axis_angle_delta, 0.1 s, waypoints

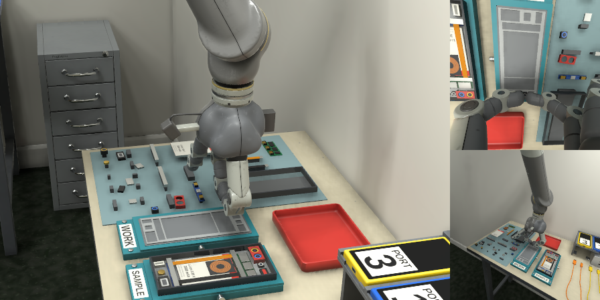R 538 -329 43, 0 6 -100, 19 98 6, 1, tips 0 -13 158, 30 116 164, 0 11 160, -30 116 164. Base. Camera 130 -1182 590, 38 81 -44, 91 -42 1

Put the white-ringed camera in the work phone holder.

position: 1.0 -1.7 -1.6; rotation: 0.02 -0.65 -0.76 0.6; gripper: 0.0; thumb: 0.0 0.2 -0.1; index: 0.0 0.4 -0.3; middle: 0.0 -0.3 -0.1; ring: 0.0 0.4 -0.3
base: 0.1 0.0 0.0
